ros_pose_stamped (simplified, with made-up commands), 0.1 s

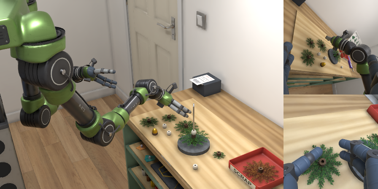R 694 29 96, 66 -47 -59, -34 -88 32, 29, tips 0 -23 145, 12 23 147, -12 23 146. L 448 289 222, 81 -54 -22, -19 -60 77, 126, tips 0 75 145, 12 -74 147, -12 -74 147. Base. Camera -57 -1266 1005, 34 81 -48, 91 -41 -6
right_pose: {position: {x: 0.6941, y: 0.0292, z: 0.0962}, orientation: {x: 0.886, y: -0.094, z: 0.396, w: 0.221}}
right_gripper: {position: 0.0290}
right_thumb: {thumb_x: 0.0000, thumb_y: -0.0235, thumb_z: 0.1451}
right_index: {index_x: 0.0115, index_y: 0.0226, index_z: 0.1466}
right_middle: {middle_x: -0.0115, middle_y: 0.0226, middle_z: 0.1464}
left_pose: {position: {x: 0.4476, y: 0.2890, z: 0.2221}, orientation: {x: 0.770, y: 0.130, z: 0.457, w: 0.425}}
left_gripper: {position: 0.1261}
left_thumb: {thumb_x: 0.0000, thumb_y: 0.0752, thumb_z: 0.1454}
left_index: {index_x: 0.0115, index_y: -0.0741, index_z: 0.1465}
left_middle: {middle_x: -0.0115, middle_y: -0.0741, middle_z: 0.1465}
base: {forward: 0.0000, left: 0.0000, turn_left: 0.000}

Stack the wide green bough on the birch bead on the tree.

right_pose: {position: {x: 0.6960, y: 0.0363, z: 0.0724}, orientation: {x: 0.874, y: -0.079, z: 0.422, w: 0.228}}
right_gripper: {position: 0.0295}
right_thumb: {thumb_x: 0.0000, thumb_y: -0.0236, thumb_z: 0.1451}
right_index: {index_x: 0.0115, index_y: 0.0230, index_z: 0.1465}
right_middle: {middle_x: -0.0115, middle_y: 0.0232, middle_z: 0.1463}
left_pose: {position: {x: 0.4476, y: 0.2888, z: 0.2222}, orientation: {x: 0.770, y: 0.130, z: 0.457, w: 0.425}}
base: {forward: 0.0001, left: 0.0000, turn_left: 0.000}
